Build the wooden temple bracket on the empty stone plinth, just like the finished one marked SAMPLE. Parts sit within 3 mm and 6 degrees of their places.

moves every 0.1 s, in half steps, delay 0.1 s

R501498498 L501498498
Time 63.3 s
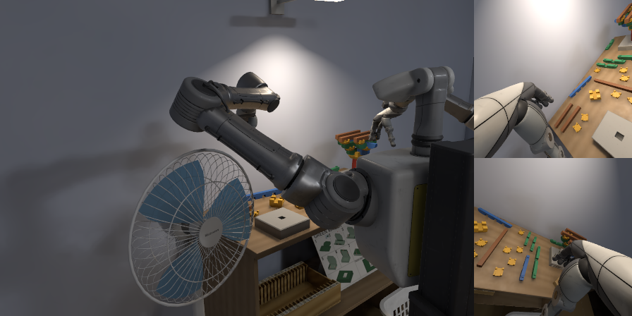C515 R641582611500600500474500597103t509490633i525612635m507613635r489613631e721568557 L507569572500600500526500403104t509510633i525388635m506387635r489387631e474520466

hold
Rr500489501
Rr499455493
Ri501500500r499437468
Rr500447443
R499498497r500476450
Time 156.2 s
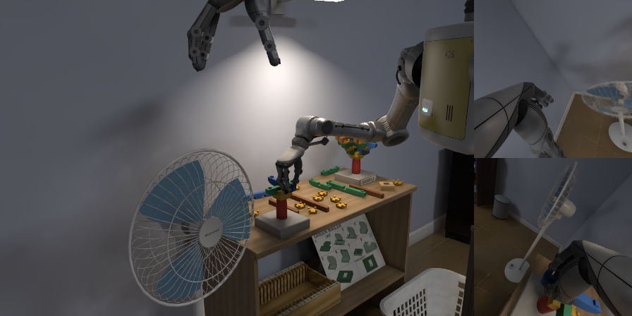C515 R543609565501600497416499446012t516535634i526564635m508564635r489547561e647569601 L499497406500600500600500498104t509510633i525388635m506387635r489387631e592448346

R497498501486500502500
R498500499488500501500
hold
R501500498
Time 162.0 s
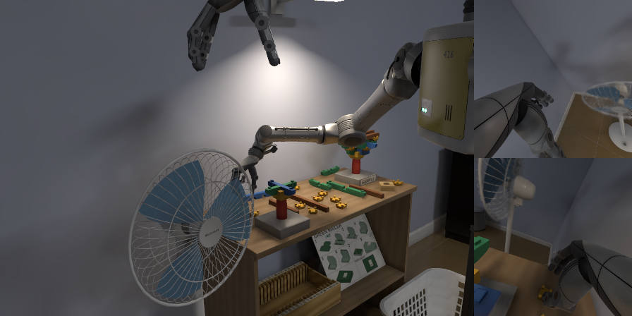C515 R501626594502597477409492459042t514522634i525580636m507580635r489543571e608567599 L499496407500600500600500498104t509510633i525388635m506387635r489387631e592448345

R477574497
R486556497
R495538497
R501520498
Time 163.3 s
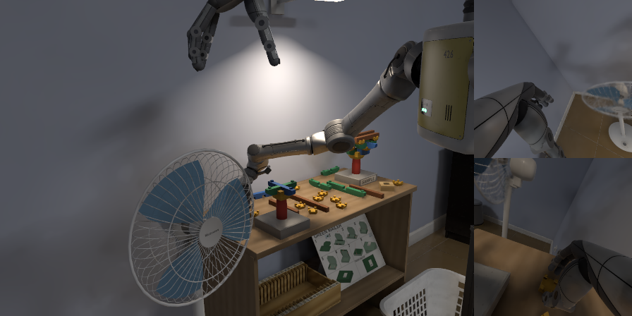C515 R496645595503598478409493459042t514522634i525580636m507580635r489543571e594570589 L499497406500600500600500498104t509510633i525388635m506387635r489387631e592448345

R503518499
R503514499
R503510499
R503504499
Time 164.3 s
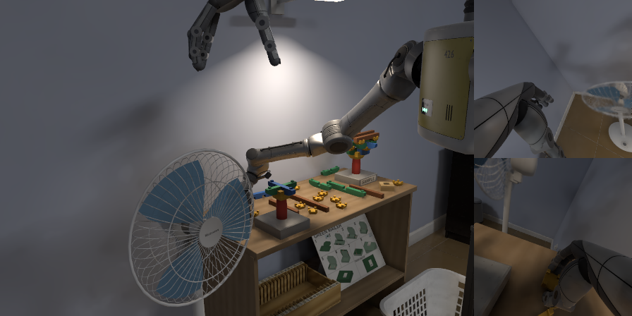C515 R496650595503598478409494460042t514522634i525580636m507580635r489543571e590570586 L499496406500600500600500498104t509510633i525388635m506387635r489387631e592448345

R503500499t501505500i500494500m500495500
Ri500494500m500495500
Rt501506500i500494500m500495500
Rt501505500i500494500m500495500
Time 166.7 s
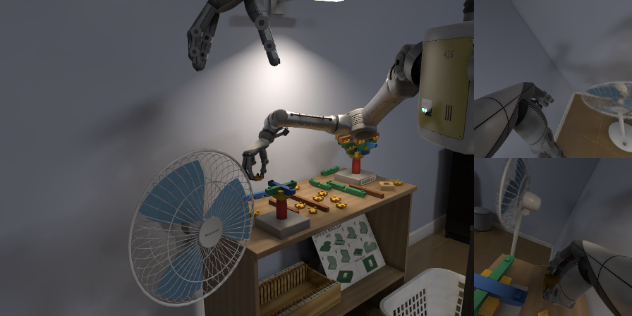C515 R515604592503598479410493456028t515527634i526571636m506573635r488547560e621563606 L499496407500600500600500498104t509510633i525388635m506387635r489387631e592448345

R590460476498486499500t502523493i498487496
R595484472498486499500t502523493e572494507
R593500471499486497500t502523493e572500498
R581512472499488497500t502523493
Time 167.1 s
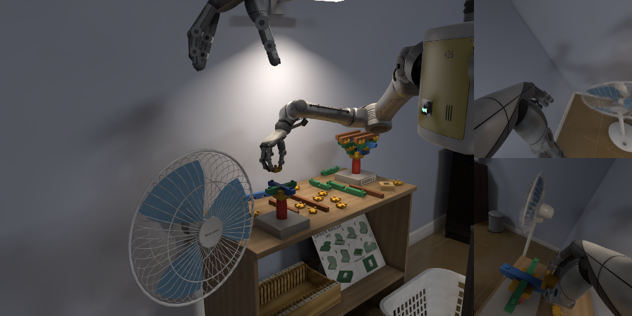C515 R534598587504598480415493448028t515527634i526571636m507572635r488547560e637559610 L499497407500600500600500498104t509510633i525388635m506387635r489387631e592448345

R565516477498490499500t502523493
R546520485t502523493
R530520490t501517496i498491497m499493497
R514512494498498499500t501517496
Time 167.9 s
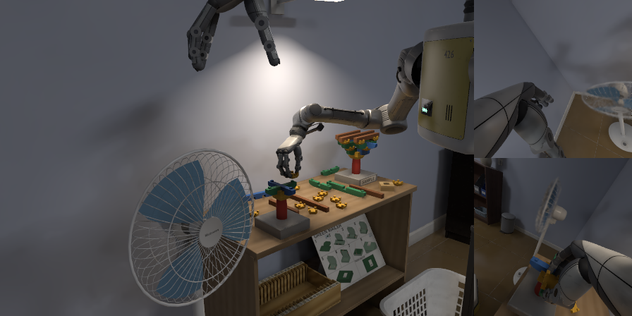C515 R547603583506598479418493443029t515527634i526571636m507572635r488547560e650560608 L499497407500600500600500498104t509510633i525388635m506387635r489387631e592448346

Rt501517496
Rt501517496
R503498499t501517496
Rt501517496
R501504498501506498500t501517496
R500510496502512496500t501517496
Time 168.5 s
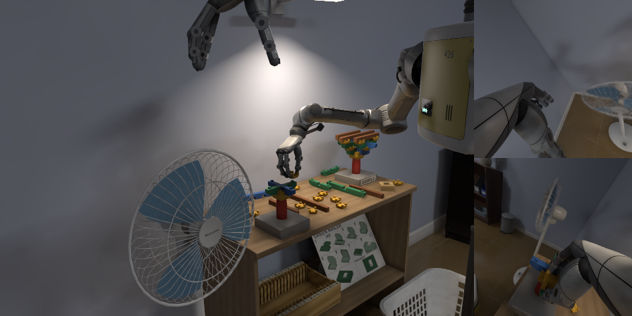C515 R547603583506598479418493444029t515527634i526571636m507573635r488547560e650559608 L499496407500600500600500498104t509510633i525388635m506387635r489387631e592448346

R502510496502510496500t502517496
Rt502517496
R503504499t502517496
R501508498t502517496
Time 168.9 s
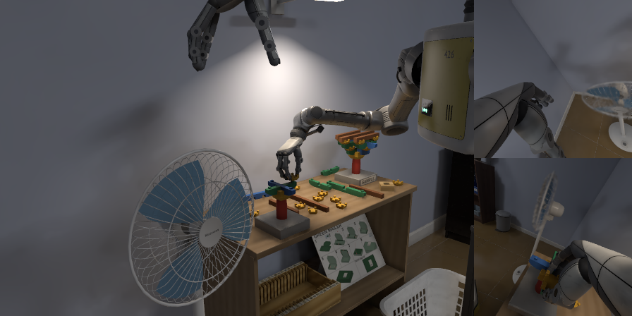C515 R547604583507598480415496448029t515527634i526571636m507573635r488547560e651561607 L499496407500600500600500498104t509510633i525388635m506387635r489387631e592448346

R500508500t502517496
R502504501t502517496
R502504501t502517496
R502504501t502517496
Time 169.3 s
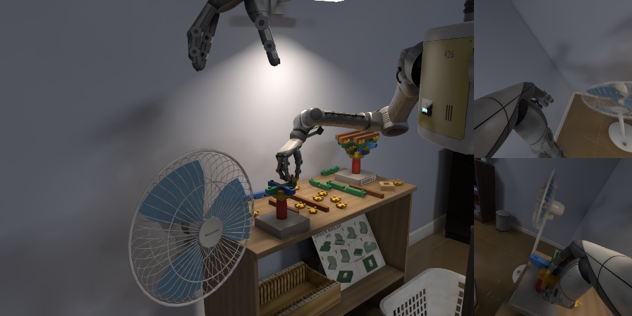C515 R547606583507598480415496448029t515527634i526571636m507573635r488547560e650561607 L499496407500600500600500498104t509510633i525388635m506387635r489387631e592448346

Rt502517496
R501500498t502517496
Rt502517496
Rt502517496
Rt501513497i499493498m500494498
Rt500504499i500498499m500498499
Rt500499500i500501500m500501500
hold
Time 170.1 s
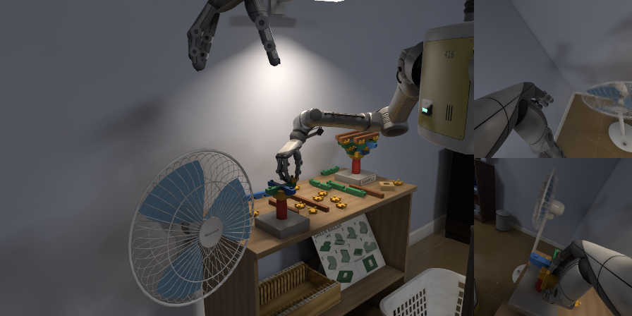C515 R547607583507598480415496448030t514525634i526571635m507573635r488547560e650561606 L499496407500600500600500498104t509510633i525388635m506387635r489387631e592448346

Ri500501500m500501500
Rt500499500i500501500m500501500
R503498499t500498500i500503500m500503500
Rt499494500i500508500m500506500r500498503
Rt499497500i500506500r500499505
Rt500499500m500503500r501499506
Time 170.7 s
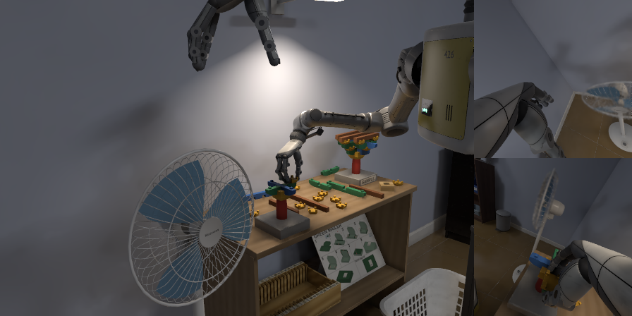C515 R547607583507598480415496448041t514521634i526578636m507578635r488546562e650562606 L499496407500600500600500498104t509510633i525388635m506387635r489387631e592448346

R503496499r501499506
R504486500r500499505
R504472502502500501500t500501500i499500500r500498504
R495460511504496504500r500499503
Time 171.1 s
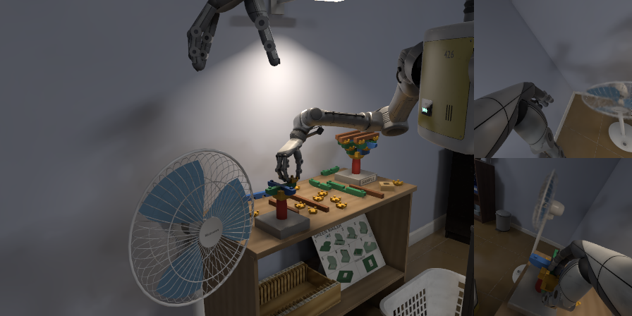C515 R547605583507598480415496448042t514521634i526580636m507580635r489545569e651561607 L499496407500600500600500498104t509510633i525388635m506387635r489387631e592448346

R483454521510490507500
R457462537514482512500
R431476548519476516500
R420502552521474520500
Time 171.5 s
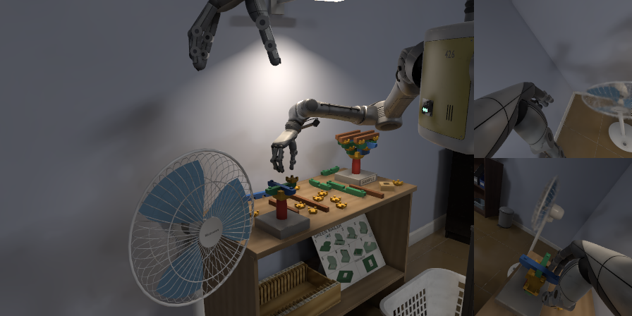C515 R540598589502599488420494440042t514522634i525580636m507580635r489544571e646556611 L500496406500600500600500498104t509510633i525388635m506387635r489387631e592448346

R422526548521474522500
R429550538520474523500
R438566529520474523500
R446580522519474525500
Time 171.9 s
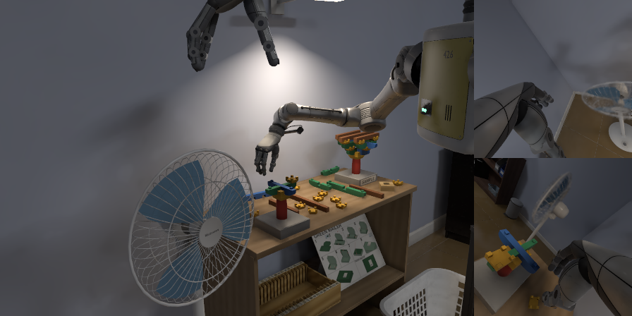C515 R523605600488599501435493425042t514522634i525580636m507580635r489544571e631557611 L499497407500600500600500498104t509510633i525388635m506387635r489387631e592448346

R453588519518476527500
R464596513515476528500
R475598510515476528500
R487592504512478524500
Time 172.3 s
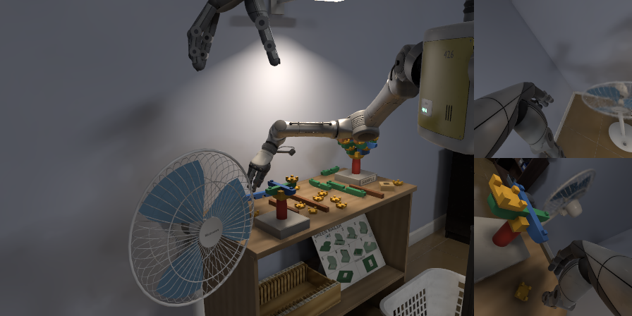C515 R512624604469595508451491413042t514522634i525580636m507580635r489544571e622564605 L499496407500600500600500498104t509510633i525388635m506387635r489387631e592448345

R495578502510480521500
R501562498507484517500
R504544497505490512500
R503522499504496506500
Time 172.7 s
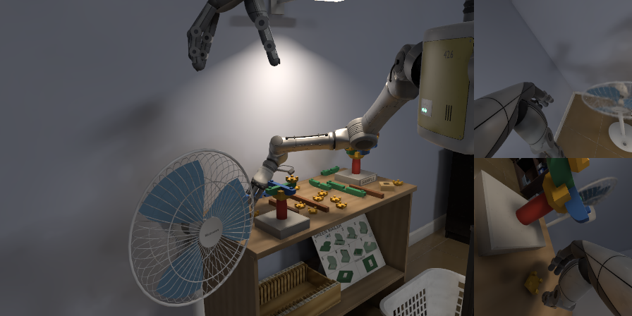C515 R510640605455589508465491407041t514522634i525580636m507580635r489544571e618571598 L499496407500600500600500498104t509510633i525388635m506387635r489387631e592448345

hold
R503498499
R503498499500500500500
hold
hold
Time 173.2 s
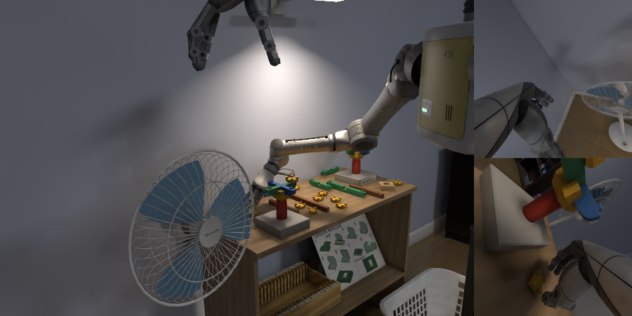C515 R510641605453588509466491406041t514522634i525580636m507580635r489544571e618572597 L499496407500600500600500498104t509510633i525388635m506387635r489387631e592448345

hold
R501504498t500499500i500502500m500501500
R501512498500498500500
R501518498
R503522499
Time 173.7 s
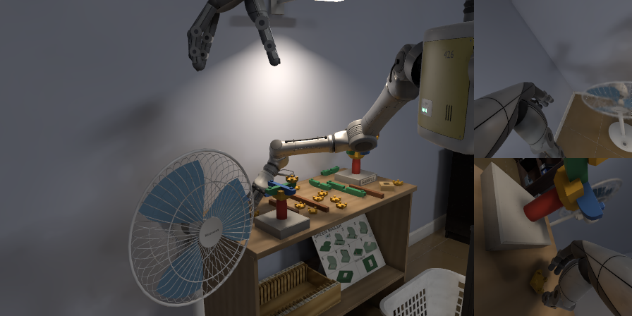C515 R510643605453588508466491406043t514521634i525581636m507581635r489544571e617573596 L499496407500600500600500498104t509510633i525388635m506387635r489387631e592448345

R503524499t500499500
R503522499
R501514498
R501508498
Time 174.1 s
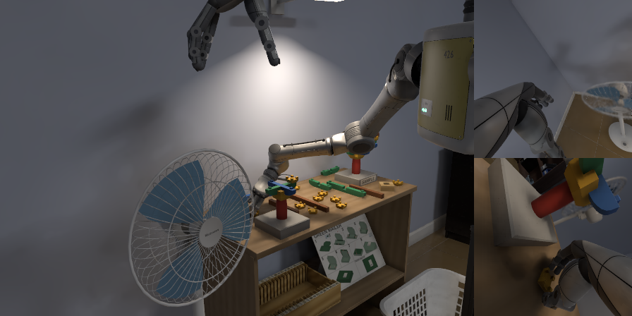C515 R510648605453588508467491406044t514521634i525581636m507581635r489544571e614574594 L499496407500600500600500498104t509510633i525388635m506387635r489387631e592448345

R503504499
hold
hold
Rt500503500i500498500m500498500
Rt501506500i500494500m500495500
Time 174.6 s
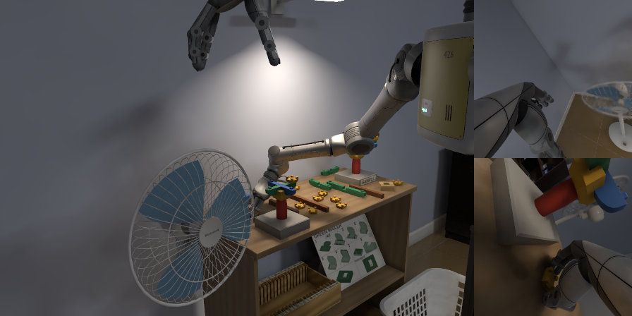C515 R510650605453588508467491406044t514520634i525581636m507581635r489544571e613574594 L499496407500600500600500498104t509510633i525388635m506387635r489387631e592448345

hold
Rt501505500i500494500m500495500
Rt501505500i500494500m500495500
Rt501505500i500494500m500495500
Rt500502499i500498499m500499499
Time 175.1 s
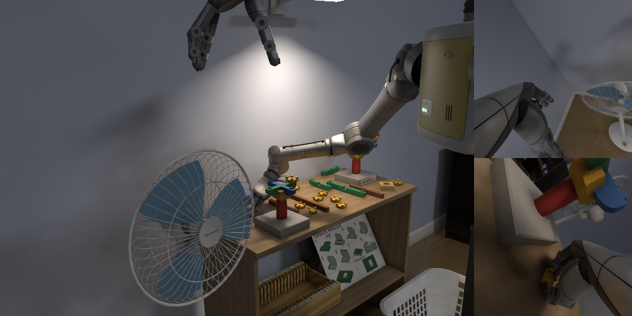C515 R510650605453588508467491406032t515526635i525575636m507575636r489544571e613574594 L499496406500600500600500498104t509510633i525388635m506387635r489387631e592448345

Rt501510497i500495498m499496498r500500499
Rt502518495i499492497m499493497r500500497
Rt502523493i499489497m499490496
R503496499t501518495i499490498m500492497r500500497
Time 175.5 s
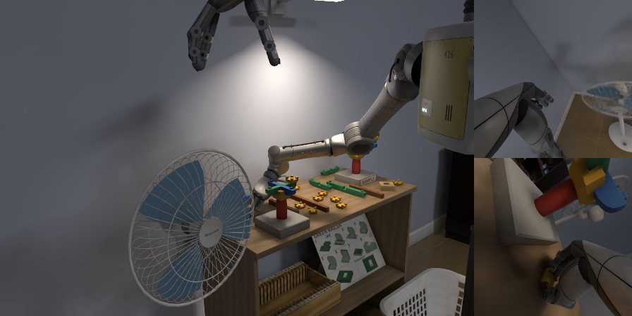C515 R510650605453588508467491406030t515528634i525574635m507574635r489544570e613574594 L499497407500600500600500498104t509510633i525388635m506387635r489387631e592448345

R503484499t501514496i499492498m500493498r500500497
R501466498500502500500t501514496r500500497
R501446498495508497500t501515496r500500497
R499426497491516496500t501515496r500501497
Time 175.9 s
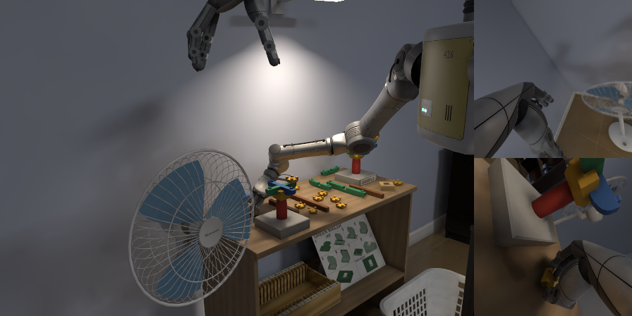C515 R510647605453588508466491406029t515528634i525573635m507573635r489544566e615574595 L499497407500600500600500498104t509510633i525388635m506387635r489387631e592448345

R499410493488522492500t501516496r500501497
R497398487487526494500t501515497r500501497
R500398478492528498500t501517496i499492498
R500400464497528501500t501519495i499491498m499492497r500501498e541498507
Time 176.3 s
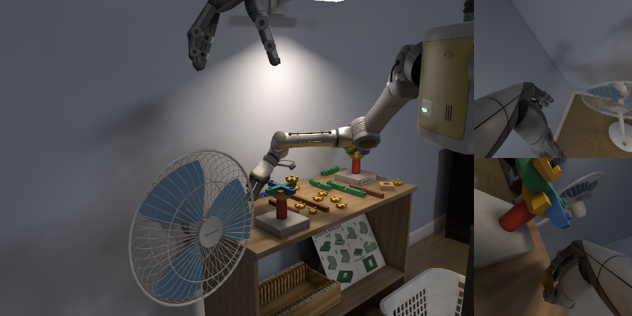C515 R510629604459591508452486413029t515528634i525573635m507573635r489545562e623570600 L499496407500600500600500498104t509510633i525388635m506387635r489387631e592448345

R501412445502528505500t501522494i499490498m499491497e537516489
R501424427505528507500t501522494r500501499e530536468
R510436413507528508500t501521494e525554446
R522446408510530507500t501521494i499489497
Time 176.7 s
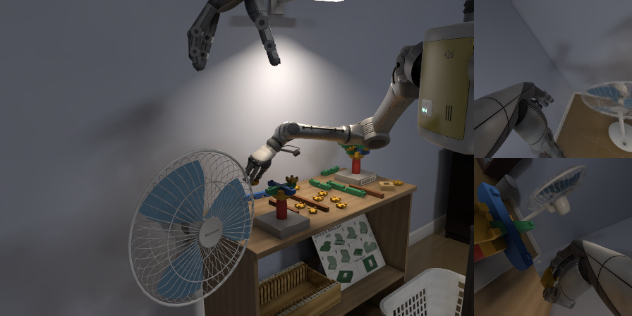C515 R510610593460590517435485425029t515528634i525574635m506573635r489546560e631572599 L499496407500600500600500498104t509510633i525388635m506387635r489387631e592448345

R538456412509524504500t501521494
R549466420508516502500t501521494
R552480432505508498500t501521494
R547494447504504496500t501521494
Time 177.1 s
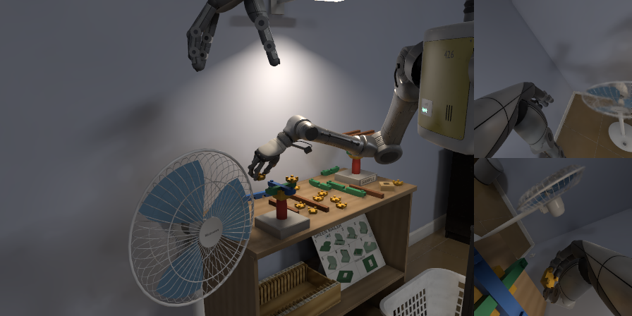C515 R517601576461587529424487436029t515528634i525573635m506573635r489546560e637583586 L499497406500600500600500498104t509510633i525388635m506387635r489387631e592448346

R533508465503502495500t501521494
R521516481500502496500t501521494
R511514492t500518496i499491498m500492498
Rt500514496i499492498m500494498
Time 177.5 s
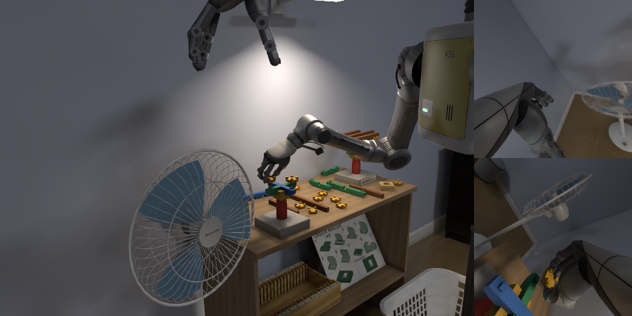C515 R524601568464588532422491438029t515528634i525573635m506573635r489546560e641587581 L499496406500600500600500498104t509510633i525388635m506387635r489387631e592448346

R502500501t500515496
Rt500515496
Rt500515496
Rt500515496
Rt500515496
Rt499515496
Rt499515496
R501506498503500499500t499515496m500494498
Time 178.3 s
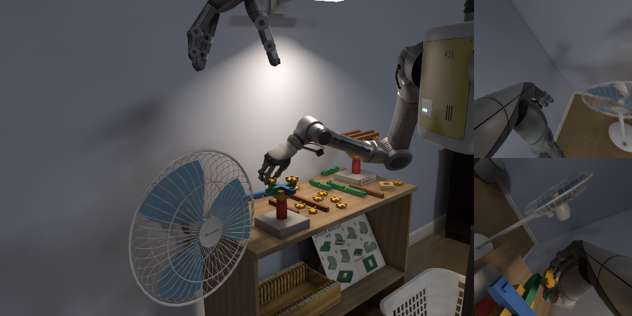C515 R525602568465588532422491438029t515528634i525573635m507573635r489546560e642587580 L499497406500600500600500498104t509510633i525388635m506387635r489387631e592448346

R500512496504500497500t499515496
R499510497t499515496
R501506498t499515496i499493498
R503506499t499515496
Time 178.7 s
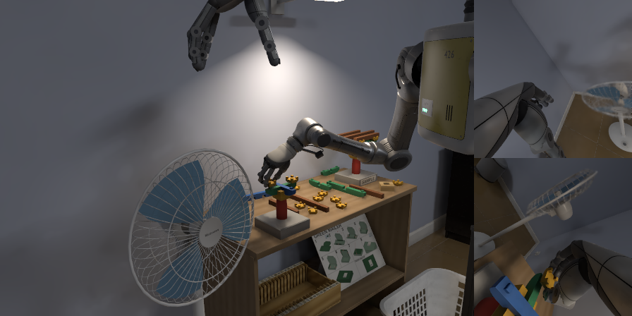C515 R524604568466588533422493438029t515528634i525573635m507573635r489546560e641587580 L499497406500600500600500498104t509510633i525388635m506387635r489387631e592448346

R503508499t499515496
R502508501t499515496
R502506501t499515496
R503504499t499515496
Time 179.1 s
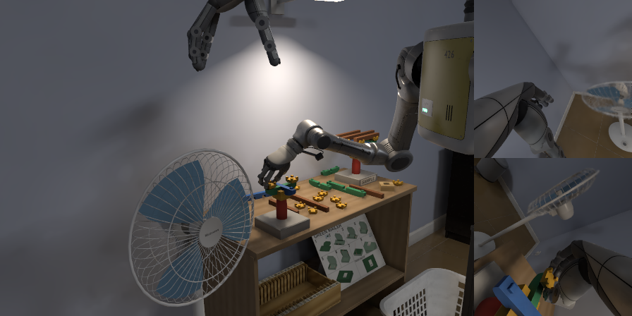C515 R524606568466588533422493438029t515528634i525573635m507573635r489546560e642588579 L499497406500600500600500498104t509510633i525388635m506387635r489387631e592448346

R503504499t499515496
Rt499515496
Rt499515496
Rt499515496
Rt499515496
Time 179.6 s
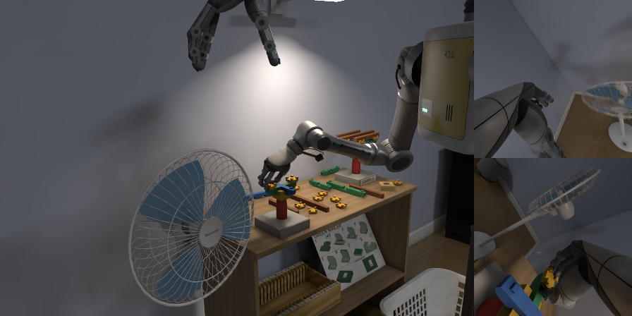C515 R524607567466588533422493438029t515528634i525573635m507573635r489546560e642588579 L499497406500600500600500498104t509510633i525388635m506387635r489387631e592448346

Rt499511498i499494499m500495499
Rt500504500i500498500m500498500
Rt500499500i500501500m500501500
hold
R502500501i500501500m500501500
Rt500499500i500501500m500501500
Rt500497500i500503500m500503500
hold
Rt499497500
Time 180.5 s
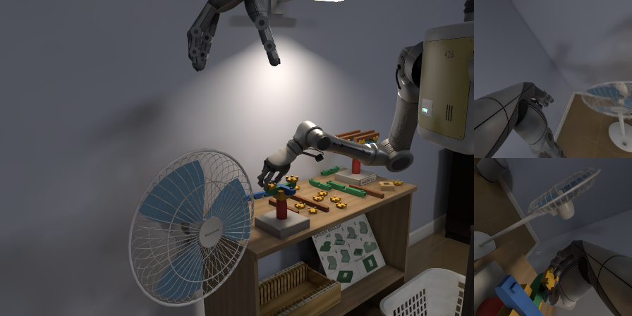C515 R524607567466588533422493438036t514525634i525577635m507577635r489546560e642588579 L499497406500600500600500498104t509510633i525388635m506387635r489387631e592448346

hold
R503496499t500498500
R503486499e494502499
R504474502500498500500r500499503e490498506
R505460512498496499500t500501500m500501500r500498506
